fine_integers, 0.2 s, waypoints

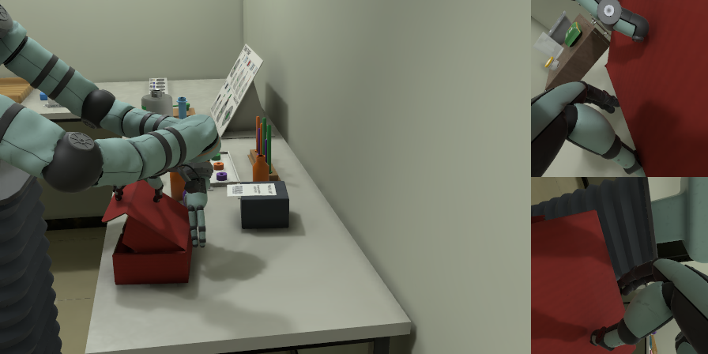R 371 11 918, -17 49 -85, -98 -4 17, 61, tips 12 3 104, 18 77 106, 4 75 106. L 485 10 832, 0 0 -100, -7 100 0, 80, tips 11 8 104, 18 -85 106, 3 -85 105. Base. Camera 495 -1180 1383, 11 93 -34, 99 -11 0
37127,1094,91802,-19833,20014,7115,6063,1229,274,10422,1760,7685,10583,354,7508,10556,48477,1033,83162,1173,-31362,-68,8038,1113,768,10391,1773,-8517,10556,339,-8543,10527,0,0,0

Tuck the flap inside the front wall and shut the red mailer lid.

36826,840,91554,-19215,20285,6718,5966,1282,230,10408,1860,7486,10483,357,7528,10557,48201,303,83199,487,-31347,66,7972,1413,668,10491,1766,-8517,10575,343,-8564,10525,9,24,3
